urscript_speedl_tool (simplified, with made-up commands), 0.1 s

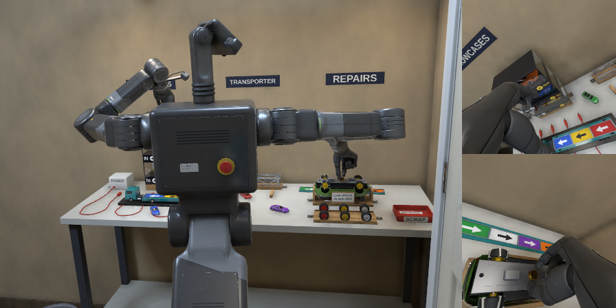R 414 556 1673, -1 100 0, 61 1 79, 13, tips 15 27 124, 16 67 125, 6 43 74, -10 40 66, -21 39 59. L -257 303 1729, 0 100 0, -5 0 -100, 96, tips 15 12 123, 21 -106 124, 4 -106 125, -13 -107 122, -28 -104 102. Base. Camera 669, -1 26 97, 100 5 0

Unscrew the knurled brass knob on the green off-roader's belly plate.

right: speedl(in_tool([0.002, 0.006, -0.005, 0.04, 0.04, 2.12]), a=5)
right: rq_move(221)
right: set_thumb([0.000, 0.000, 0.000])
right: set_index([0.000, 0.000, 0.000])
right: set_middle([0.000, 0.000, 0.000])
right: set_ring([0.000, 0.000, 0.000])
right: set_little([0.000, 0.000, 0.000])
left: speedl(in_tool([0.000, 0.000, 0.000, 0.00, 0.00, 0.00]), a=5)
left: rq_move(0)
left: set_thumb([0.000, 0.000, 0.000])
left: set_index([0.000, 0.000, 0.000])
left: set_middle([0.000, 0.000, 0.000])
left: set_ring([0.000, 0.000, 0.000])
left: set_little([0.000, 0.000, 0.000])
set_base([0.000, 0.000, 0.00])
